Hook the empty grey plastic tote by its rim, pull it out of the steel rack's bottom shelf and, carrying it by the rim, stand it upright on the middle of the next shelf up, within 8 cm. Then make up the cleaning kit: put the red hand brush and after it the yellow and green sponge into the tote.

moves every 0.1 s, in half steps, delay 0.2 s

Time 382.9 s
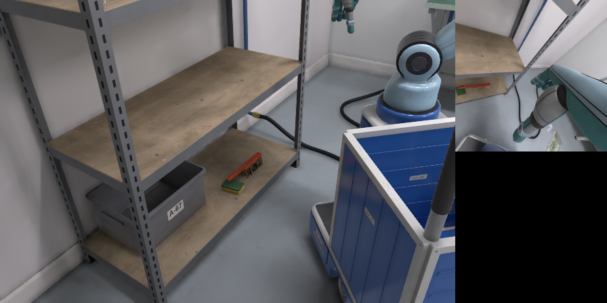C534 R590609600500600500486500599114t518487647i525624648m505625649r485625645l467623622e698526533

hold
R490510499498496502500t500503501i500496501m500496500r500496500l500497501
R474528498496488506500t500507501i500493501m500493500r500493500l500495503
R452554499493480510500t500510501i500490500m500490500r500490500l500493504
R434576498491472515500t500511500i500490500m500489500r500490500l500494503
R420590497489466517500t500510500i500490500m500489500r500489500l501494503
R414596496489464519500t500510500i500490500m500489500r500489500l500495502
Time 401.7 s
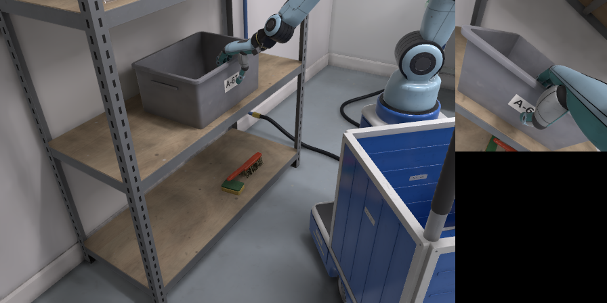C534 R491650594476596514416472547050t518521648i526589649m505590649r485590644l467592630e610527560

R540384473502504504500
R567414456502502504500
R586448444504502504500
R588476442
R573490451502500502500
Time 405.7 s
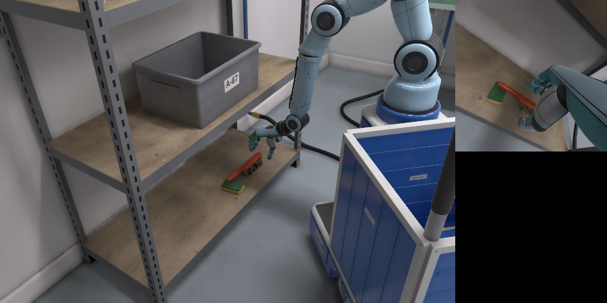C534 R520759626485598510421481558071t518511648i525600649m505600649r485600644l467603630e577603593

R459578575
R468562560502500500500
R477538539
hold
hold
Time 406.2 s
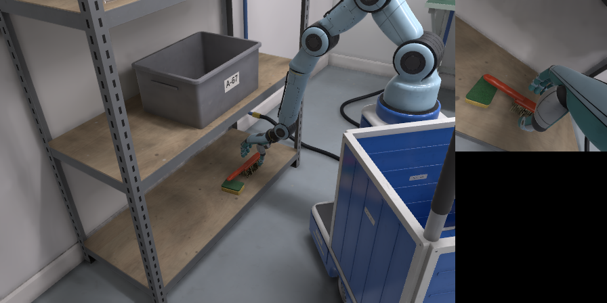C534 R511778643485598510421483559071t518511648i525600649m505600649r485600644l467603630e572624604

hold
hold
R485514511500500498500t500502500i500499500m500499500r500499500l500498500
R473528520496500494500t500505500i500495500m500495500r500495500l500494500
R468544524t500505500
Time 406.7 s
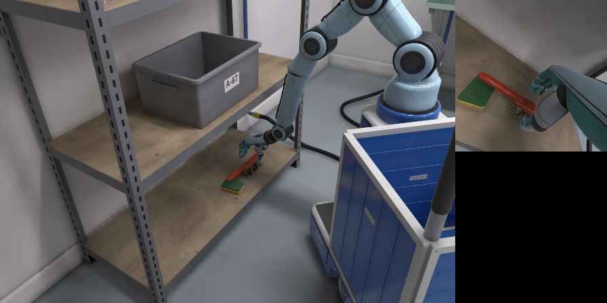C534 R509781645485598510421482558071t518511648i525600649m505600649r485600644l467603630e572626605

R473548520496500494500t500505500i500495500m500495500r500495500l500496500
R483550511t500504500i500498500m500499500
R487542507498500496500t501516498i500492499m500496499
R494528504t500501500i500499500m500499500
hold
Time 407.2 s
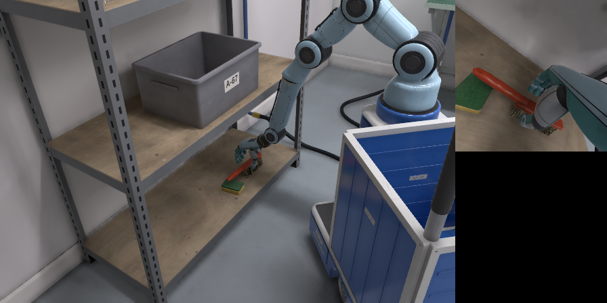C534 R503791649490599508420487559058t518518648i525594649m505595649r485594644l467596630e568635607

hold
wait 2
Rt500501500i500498500m500498500r500499500l500498500
Rt500505500i500494500m500495500r500495500l500494500
Rt500508500i500491500m500492500r500492500l500491500
Rt500511500i500490500m500490500r500489500l500490500
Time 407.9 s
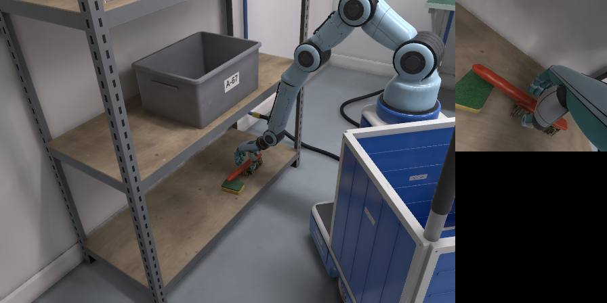C534 R503793650491599508420488559056t518519648i525592649m505593649r485594644l467596630e567639608

Rt500511500i500490500m500489500r500489500l500490500
Rt500510500i500494500m500489500r500489500l500490500
Rt500497500i500499500m500495500r500495500l500495500
Rt501506498i500497499m500500499r500499500l500496500
Rt501517496i499493498m500500499r500499500
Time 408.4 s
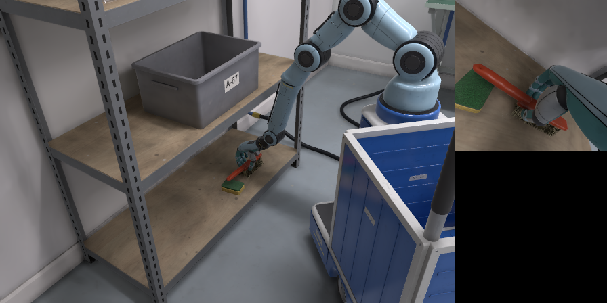C534 R503793650490599508420488559033t518529649i525580650m505580650r485580645l467581630e567639608

Rt502526493i499488497m500497498r500498499
R502496498t501525493i499487496m500495498
R506480494t501525493i500485496m500493498r500496499l500499500
R513460489t501524493r500497499
R519438479
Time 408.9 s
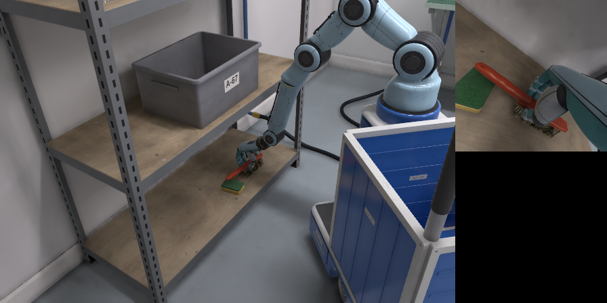C534 R503793650491599508420488559031t519531648i525580649m505580649r485579645l467577630e567639608

R526424468502502500500e516420475
R529416450504504498500
R530414436508506499500
R531416426508506497500e487406449
R529420424510506497500e484410447
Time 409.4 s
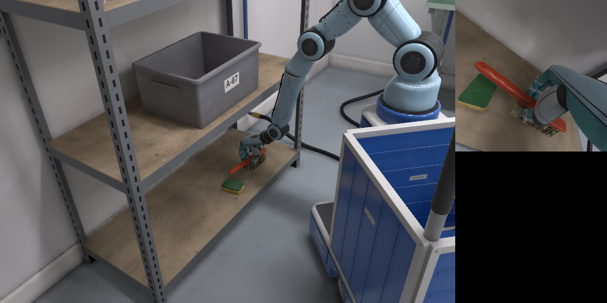C534 R508780644490599509421487559031t518531648i525579649m505579649r485579645l467576630e570625604

R524432433508506497500e485424451
R520446447506504496500
R512468469
hold
Rt500524493
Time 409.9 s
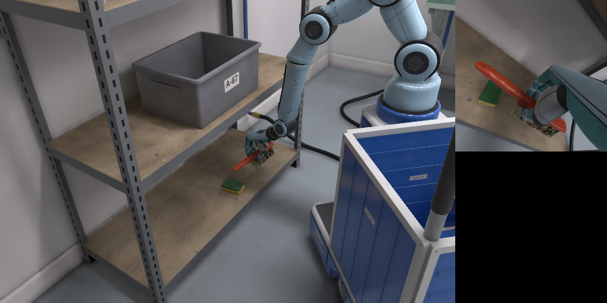C534 R514764629492598516423484562031t519531648i525579649m505579649r485579645l467576630e568607592

R500498500500500500500
hold
R500496496
R505480482502502498500e485480489
R513462463506504498500e480458475
R520436439510504499500
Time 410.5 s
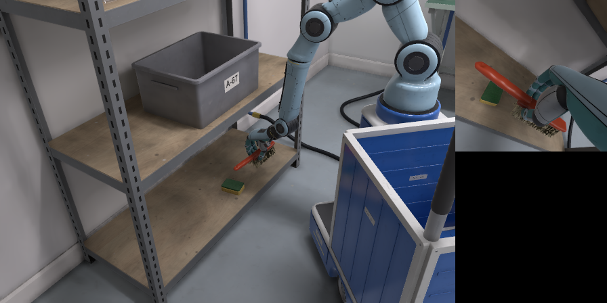C534 R514762628492598516423484562031t518531648i525579649m505579649r485579645l467576630e568605591

R527420422510506497500
R530406414512506497500
R530398414510508497500
R528392418510508499500t499524493
R523386423510508499500
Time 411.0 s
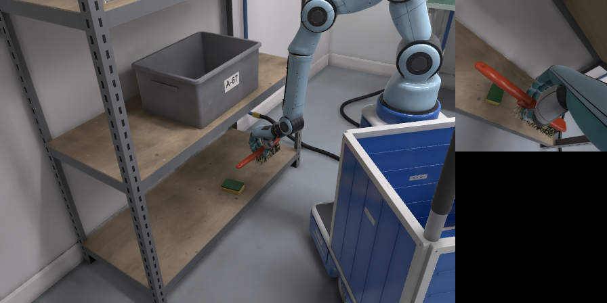C534 R519748614494597523426480564031t518531648i525579649m505579649r485579645l467576630e566591579

R519382431510506499500
R514378439508506499500
R510374447506506500500
R505370454506506500500
R500366464506504502500
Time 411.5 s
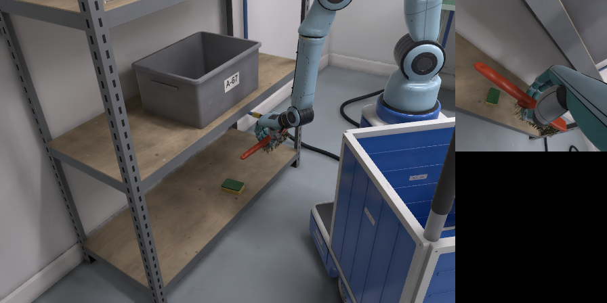C534 R524723598495595531429475566031t518531648i525579649m505579649r485579645l467576630e572568561

R498366474504504502500
R493364482504504502500e581400483
R489362487504504504500
R487362489
R486362493502502504500
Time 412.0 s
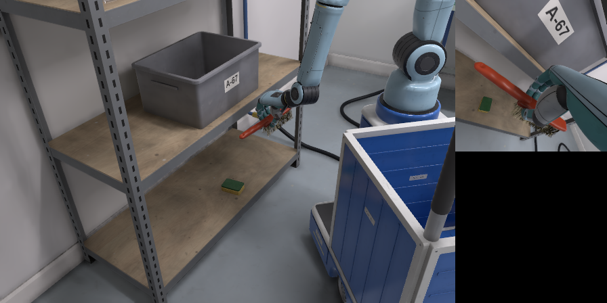C534 R525693591494594535433470568031t518530648i525579649m505579649r485579645l467576630e587545554

R486362493502502504500
R486360493504504506500
R486360493
R486360493502504504500
R484360493502502506500
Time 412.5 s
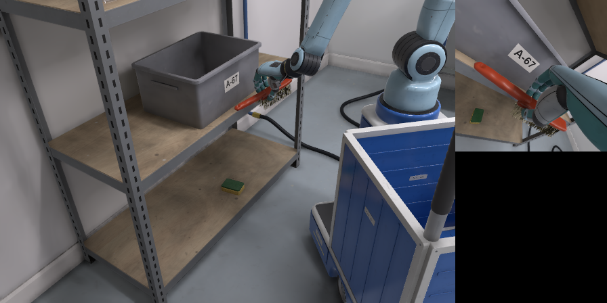C534 R522663589490593536435466568031t518530648i525579649m505579649r485580645l467576630e606526553

R482362495504502506500e586458504
R476364498504502506500
R468368506504502504500
R447382520502502504500
R427400537502502504500
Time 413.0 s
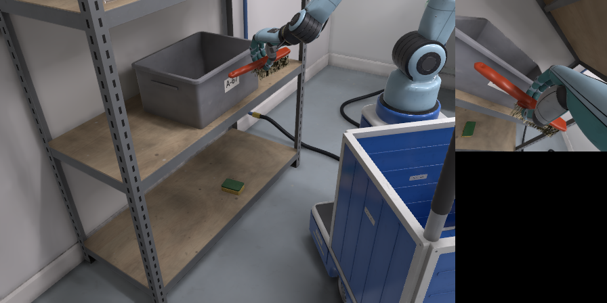C534 R518632588487591538438462569031t518530648i525579649m505579649r485579645l467576630e625515554

R408430552
R398458563502502502500r501496499
R391490571
R391514575500502502500
R397544573496504502500
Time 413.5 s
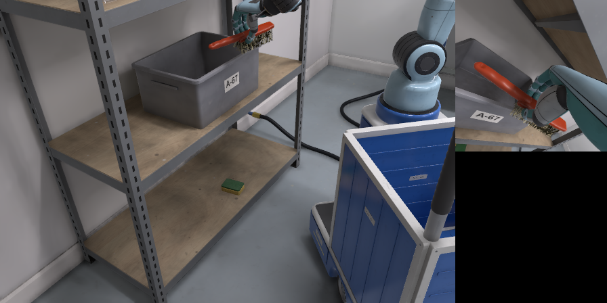C534 R502612596485591539440460570031t518530648i525579649m505579649r485579645l467576630e622511555

R407566570492506499500
R422588563490508499500
R436604558486512499500
R449616551484514499500
R457624547482514499500
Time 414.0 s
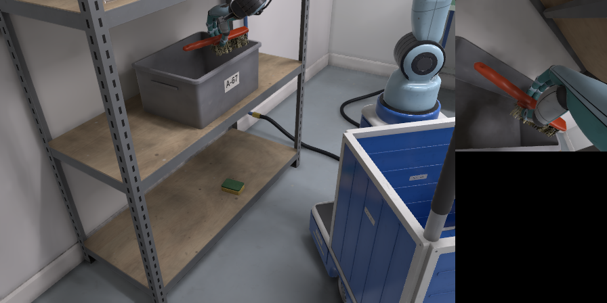C534 R480622612487593535443464574031t518530648i525579649m505579649r485579645l467576630e597518560

R459626543482514499500
R461624543480514497500
R463620544480514497500e419574541
R469608546482514497500
R477584543484510499500
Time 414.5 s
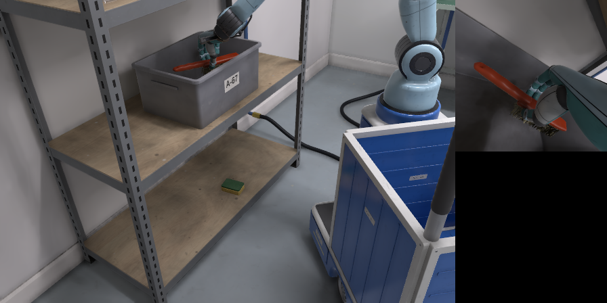C534 R469649622492597523451477584031t518530648i525579649m505579649r485579645l467576630e574531568

R485558539486508501500
R492528526
R497512514496502500500
hold
hold
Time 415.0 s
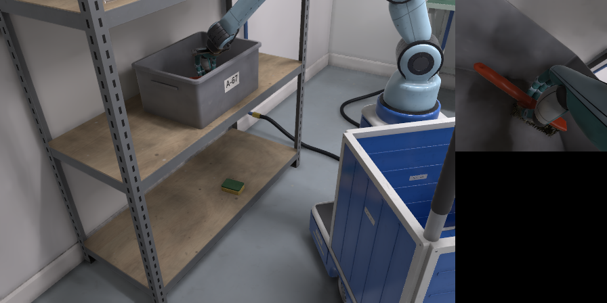C534 R464667631495599511457488590031t517530648i525579649m505579649r485580645l467576630e563542577

hold
Rt499518495i499490497m501495498r500497499
Rt500506499i500496500m500498500r500499500
Rt500499500i500501500m500501500r500501500
Rl500501500
Rm500501500r500501500l500502500
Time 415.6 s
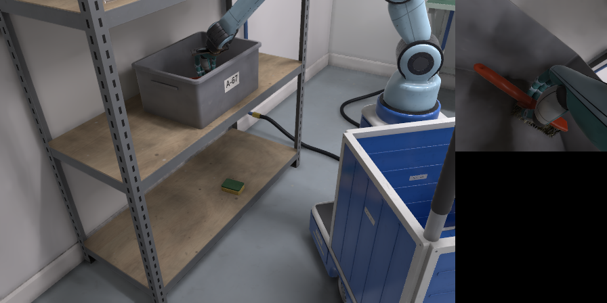C534 R464667631495599511457488590031t517530648i525579649m505579649r485579645l467576630e563543577

Rt500500499i500501500m500501500r500501500
Rt500498500i500503500m500503500r500503500l500504500
Rt500494500i500508500m500506500r500507500l500508500
Rt500491500i500510500m500509500r500510500l500514500
Ri500509500m500509500r500509500l501514500
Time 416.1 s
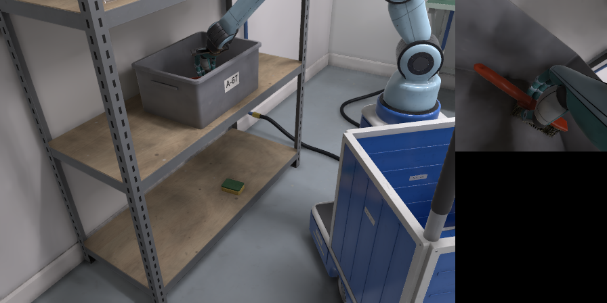C534 R464667631495599511457488590036t518528648i525582650m505582649r485582645l467579630e563543577

hold
Ri500501500
Rl500501500
hold
R500496500500500502500
R502480498506500504500
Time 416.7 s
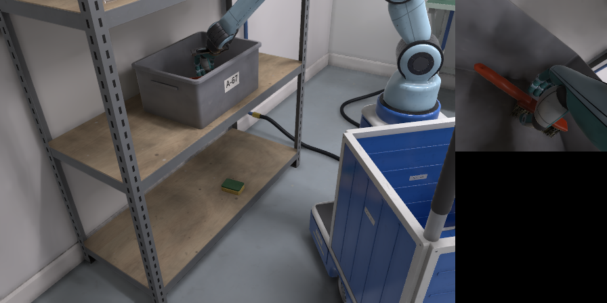C534 R464667631495599511457488590056t518519648i525592650m505593649r485593645l467595630e563543577

R505458492514500507500
R520436475517496509500
R535424458515490511500
R550414445511484513500
R558412442507482513500
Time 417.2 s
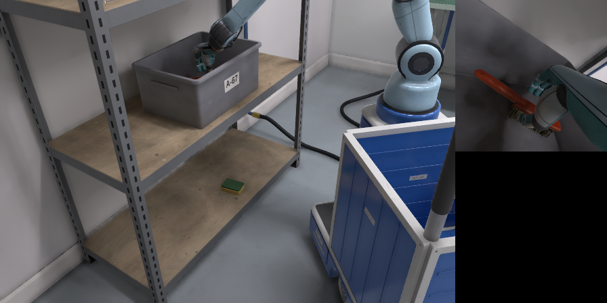C534 R466659629491598518456480588056t518519648i525592650m505593649r485593645l467595630e567540574

R556402448505480510500
R551394461505480508500
R550388471505482508500
R554390476505482508500
R568408466505484508500
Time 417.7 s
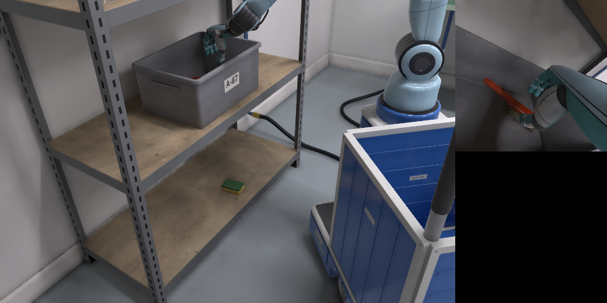C534 R477638618479595522447470579056t518519648i525592650m505593649r485593645l467595630e589526566

R583430453504486506500
R594458440502490504500
R601478435502494502500e618486470
R603496431500496500500
R605504431500496500500
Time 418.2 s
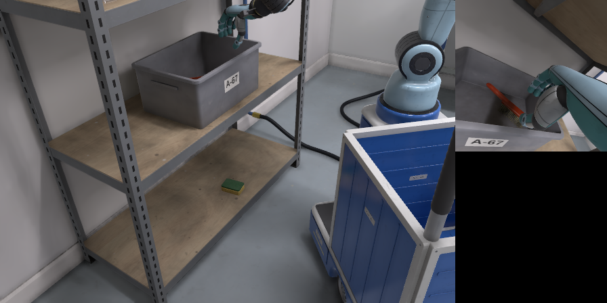C534 R494620608471593523441464572056t518519648i525592650m505593649r485593645l467595630e616515560

R603508429
R599508432500496500500
R584508441
R565506456
R538504472498498498500
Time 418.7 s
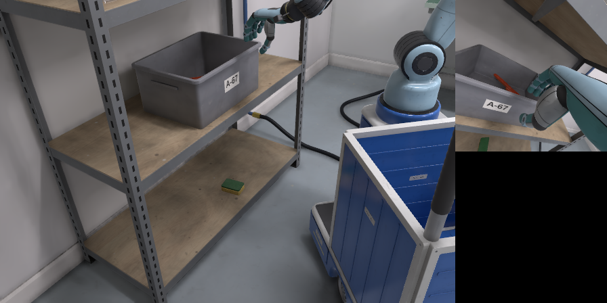C534 R517621593469592523439462570056t518519648i525592650m505593649r485593645l467595630e640514555

hold
R504502496
hold
hold
R504526498500500498500t500499501i500502500m500501500r500502500l500502500
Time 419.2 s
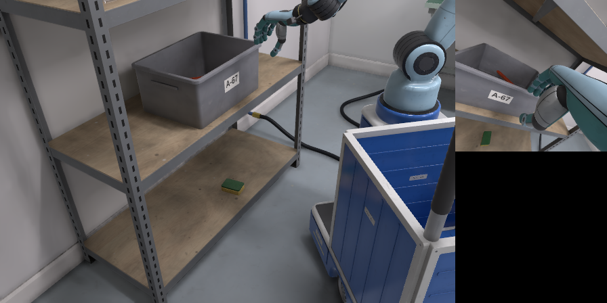C534 R523622588469593522438463569056t518519648i525592650m505593649r485593645l467595630e649514554

R506554494500498496500t500495501i500505500m500505500r500505500l500505500
R513588493498496494500t500492500i500509500m500508500r500508500l501505500
R515610489498494494500t500490500i500510500m500510500r500510500l500508500e458538501
R519626489496492494500t500489500i500511500m500511500r500511500l500508499
R519632487496492494500t500489500i500511500m500511500r500511500l500508498
R521634487496492494500t500489500i500511500m500511500r500511500l500509497
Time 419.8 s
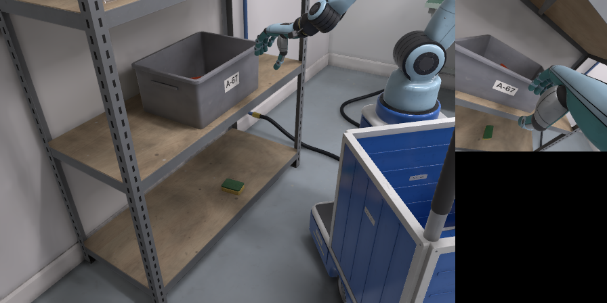C534 R525632587471593521436465568068t518513648i525599650m505599649r485599645l468600630e643518555

R521632487498494494500t500489500i500511500m500511500r500511500l500509497
R519632487498494496500t500489499i500510499m500511499r500511500l499510496
R517632489498492496500t501492499i499505500m500509500r500508500l500508496e440574504
R515634491496492494500i500504499e440580504
R510634495496492494500i500502500e423576507
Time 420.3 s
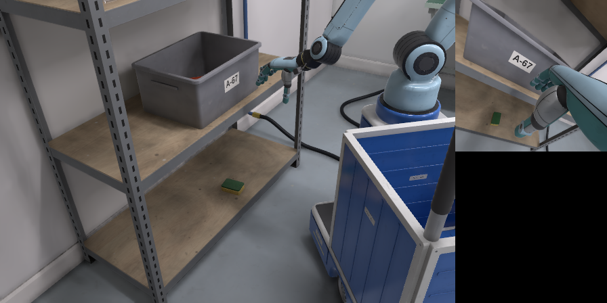C534 R529665584476595518430470565108t517493648i526619649m504618649r485619645l467616626e629530555

R504636498496492494500e405576510
R498636504496492494500
R489634509496490494500
R483632513496490494500
R477624518496490494500e412594526
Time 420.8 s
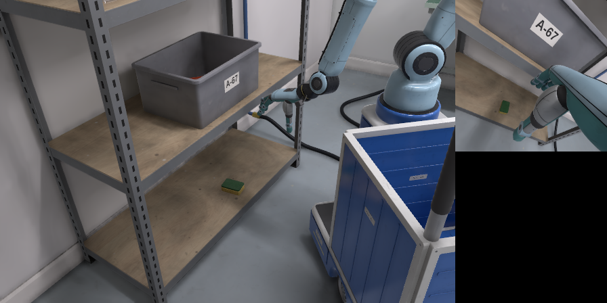C534 R531695583480597514425475561114t518489647i525623649m504624649r485623645l467622623e611547557

R472618522496492494500e406588532
R464614528496492494500e403590538
R458616533496492496500e409596544
R449616541496492496500
R445616544498490496500
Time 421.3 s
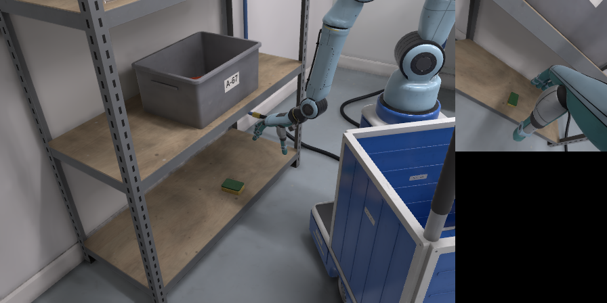C534 R527724587485598510419482556114t518489647i525623649m504624649r485623645l467622623e591568563

R441614548498492496500
R441612550498492496500
R438610552498494496500
R436610554498494496500
R436608556498494498500
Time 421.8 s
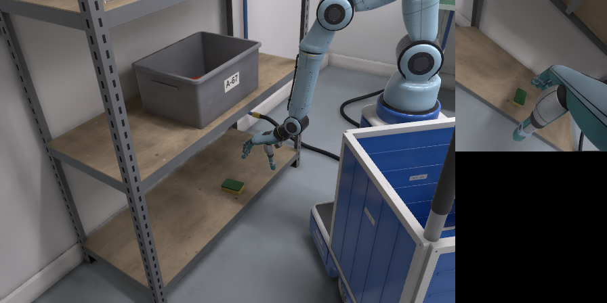C534 R515750596489599506415487551114t518489647i525623649m504624649r485623645l467622623e575592573

R434606558498494498500
R434604558500494498500
R434602558500494498500
R440592552
R449574543500496500500
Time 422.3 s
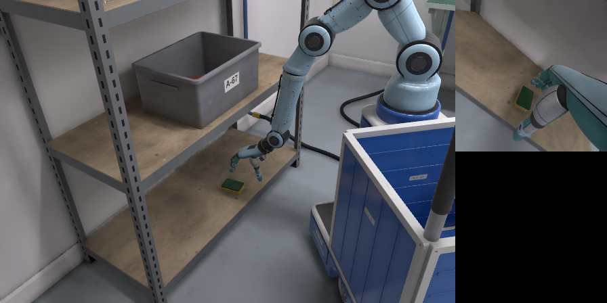C534 R503772606493600504412492547114t518489647i525623649m504624649r485623645l467622623e565616584

R466548530
hold
hold
hold
hold
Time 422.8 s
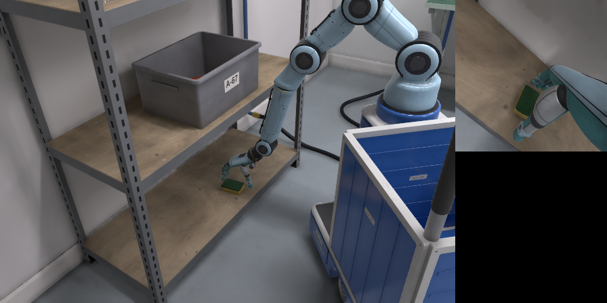C534 R492790616494600503410494544114t518489647i525623649m504624649r485623645l467622623e560633589

R498500500
hold
R494504504
R483516513
R473532520500502500500
R471546520
R475550516500502500500
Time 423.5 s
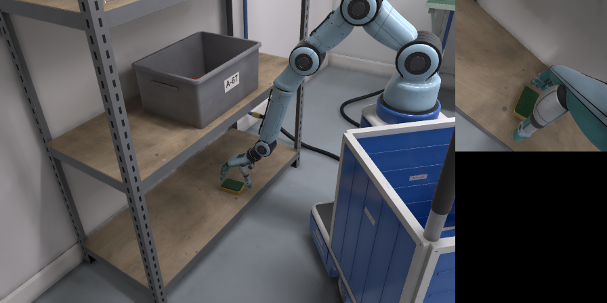C534 R491791617493600503410493544114t518489647i525623649m504624649r485623645l467622623e559634590

R485548511
R491540507
R496524504
R498510500
hold
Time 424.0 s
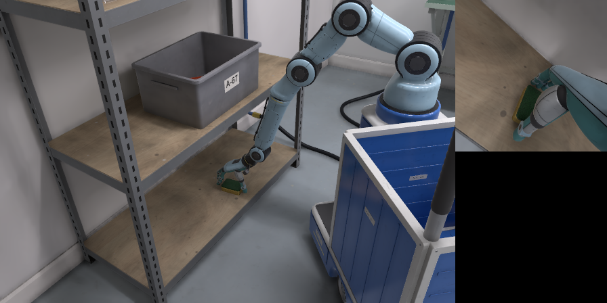C534 R486801620494600503411493545114t518489647i525623649m504624649r485623645l467622623e557646591

hold
hold
Rt500504501i500497501m500499500r500499499l500498501
Rt500507501i500493501m500495500r500495499l500496502
Rt500510500i500490500m500492499r500492500l500494503
Rt499510500i500490500m500490500r500491500l500494503
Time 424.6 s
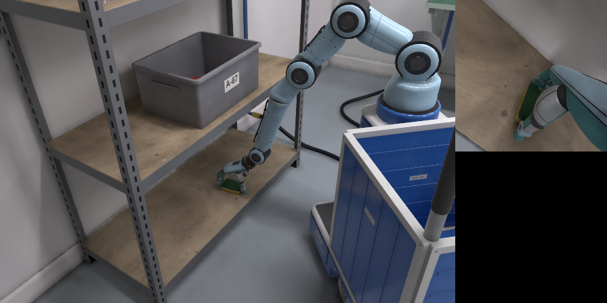C534 R486802620494600503411493545114t518490648i525622649m504623649r485623645l467622623e557647591

Rt499510499i500492499m500489500r500490500l500495503
Rt499510500i500491500m500489500r500489500l500494503
Rt500505500i500496500m500490500r500495500l500492503
Rt500506500i500495500m500495500r500495500l500495502
Rt500502500i499500500m501500500r500495500l500497501
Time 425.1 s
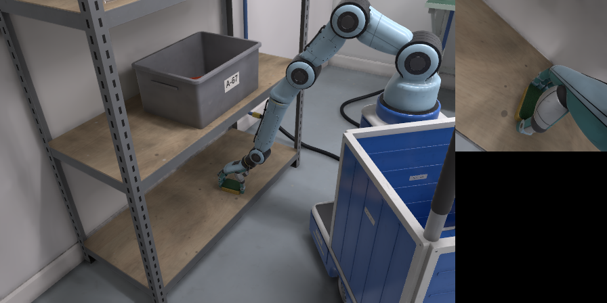C534 R486802620494600503411493545089t518503648i525609649m504611649r485611644l467614627e557647591

Rt500507500i500497500m500499500r500494500l500496501
Rt500512500i500495500m500497499l500496500
Rt500515500i500493500m500496500
R502494500t500514500i500493500m500496500r500496500l500498500
R508478495t500512500i500493500m500495500r500495500l500497500
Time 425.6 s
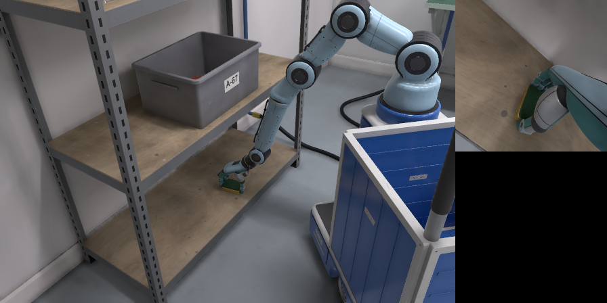C534 R486802620494600503411493545081t518506648i525604649m505606649r485603645l467604630e557647591

R517458489t500509500i500495500m500495500r500494500l500496500
R524438478500502500500t499506500r500494500e513434485
R528424470t499504500i500498500r500494500l500498500
R535418454500504500500t499503500
R540416445500504502500t499503500i500499500
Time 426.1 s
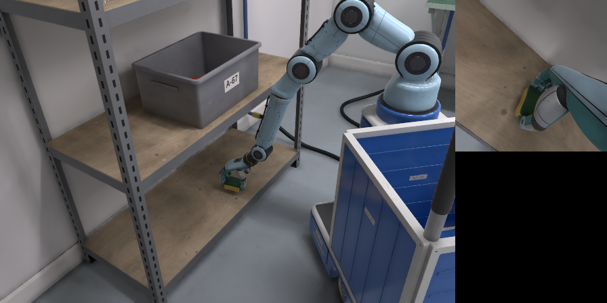C534 R488796618493600503411493545071t519513648i525600649m504602649r485600645l467599630e558640590

R542418437502504502500t499503500
R540422439502504500500t499503500e499408462
R534436446500504500500i500499500m500499500e494422468
R525452460500504500500
R516472477
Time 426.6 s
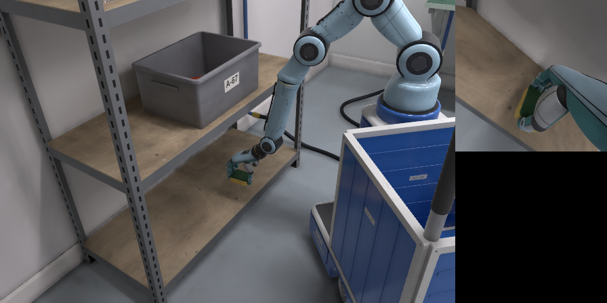C534 R496779608492600505413490548074t519509648i525600649m504601649r485598645l467598630e561620582

hold
Rt499504500
hold
Ri500499500
R502494496
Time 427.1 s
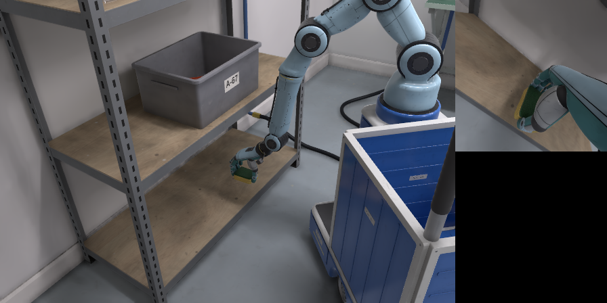C534 R500771601492600505414490550076t518508648i525601649m504602649r485598645l467598630e561612579

R511478483e497476490
R522456465500502502500t500506500e491450477
R534432446502504502500i500498500
R543416431502506502500
R547402425502508502500
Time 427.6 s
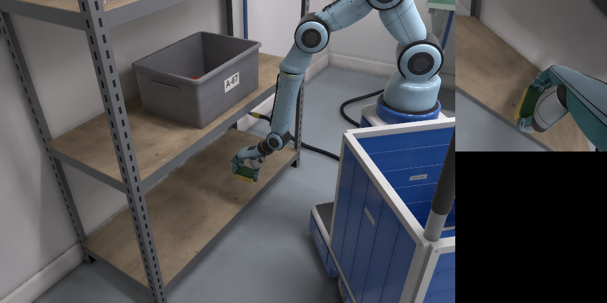C534 R503766597491599505414490550076t518507648i525601649m504602649r485598645l467598630e561608577

R545396427502508502500
R541390431502508502500
R534386436502510504500t499505500
R528380442502510504500
R521376449504510504500
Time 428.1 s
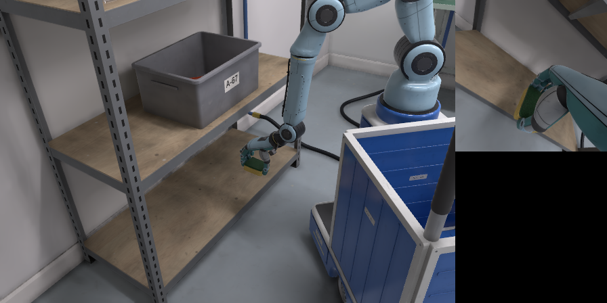C534 R511746583489599508417486555076t519507648i525601649m504602649r485598645l467598630e566587563

R515372455504512504500i500499500
R511370463504512504500
R502368470504514504500
R496366476504514504500
R489366483504514504500
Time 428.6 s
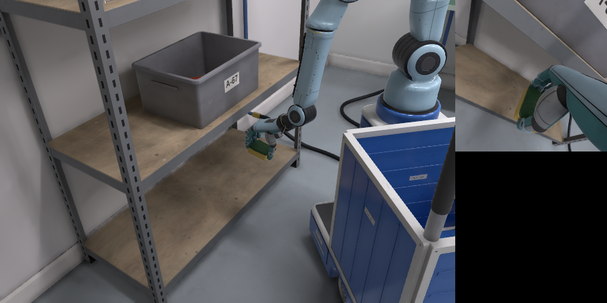C534 R516719573485598512423481561077t519507648i525601649m504602649r485598645l467598630e577563552

R487364487504514504500
R483366491504514504500
R482366493504514506500e565416494
R480366495506514506500e566424496
R480364495506514506500
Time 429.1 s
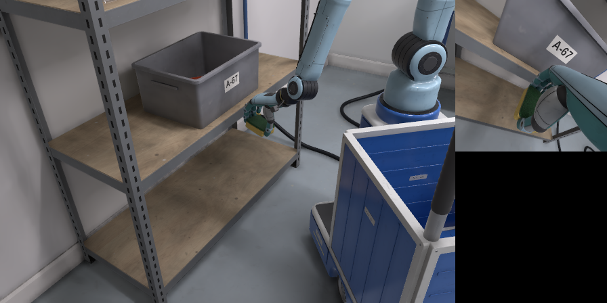C534 R513686569481597517432475569077t519507648i525601649m504602649r485598645l467598630e590540548

R480364493506514504500
R480364493506516506500
R480364495506516506500
R478364495504516506500
R472366500504514506500
